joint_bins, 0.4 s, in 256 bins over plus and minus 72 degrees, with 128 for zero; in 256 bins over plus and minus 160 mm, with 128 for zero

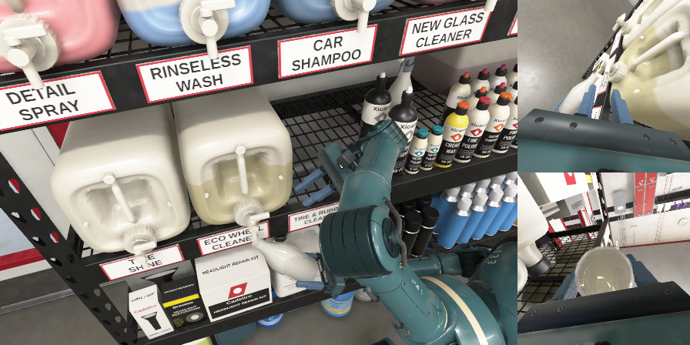R joints 40 -18 -81 61 34 18 3, 357 373 747, 20 95 26, -98 21 0, 77. L joints -8 146 35 115 -77 108 145, 361 359 1039, 13 77 -62, 93 11 34, 28. Torso joints 168. Camera -114 564 1552, 74 -16 -65, -27 -96 -7

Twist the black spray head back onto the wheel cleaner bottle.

123 144 126 144 126 138 127 155 119 126 141 118 136 122 111 66 128
